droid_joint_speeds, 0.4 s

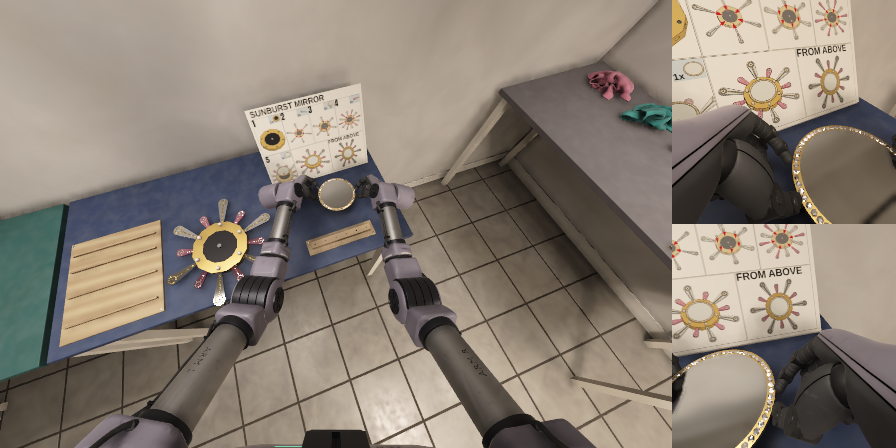R joints 37 -9 49 20 -47 17, 689 -82 35, 3 59 -80, 99 -15 -8, 0, tips 14 37 121, 22 59 122, 5 44 71, -11 40 63, -27 38 58. L joints 38 -9 48 21 -47 16, 690 77 35, 2 -60 -80, -99 -13 8, 17, tips 13 -23 125, 22 -68 126, 5 -43 75, -11 -40 66, -27 -38 60. Torso joints 634. Base. Head 0 66. Camera 219 0 786, 41 0 -91, 0 -100 0

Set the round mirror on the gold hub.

[-0.05, -0.02, 0.24, -0.08, -0.18, 0.09, 0.96, -0.002, -0.034, 0.012, 0.005, 0.029, 0.012, 0.000, 0.000, -0.010, 0.000, 0.000, -0.010, 0.000, 0.000, -0.004, -0.05, -0.02, 0.25, -0.08, -0.19, 0.09, 0.84, 0.003, -0.002, 0.000, 0.000, 0.000, 0.000, 0.000, 0.000, 0.000, 0.000, 0.000, 0.000, 0.000, 0.000, 0.000, 0.000, 0.000, 0.000, 0.000, 0.00, 0.00]
